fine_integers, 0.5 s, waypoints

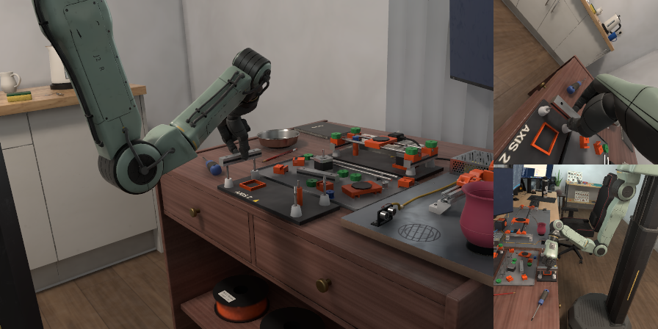R 488 168 96, 25 3 -97, -6 100 1, 5, tips 19 39 148, 21 71 150, 8 55 76, -13 52 68. Base. Camera -92 -809 412, 50 81 -30, 84 -54 -6
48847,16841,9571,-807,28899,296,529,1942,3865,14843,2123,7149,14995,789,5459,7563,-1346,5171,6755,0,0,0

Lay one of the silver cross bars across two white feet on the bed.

48848,16848,5997,-809,28907,290,0,2274,5813,14241,2447,5348,14348,785,5458,7548,-1344,5180,6759,0,0,3
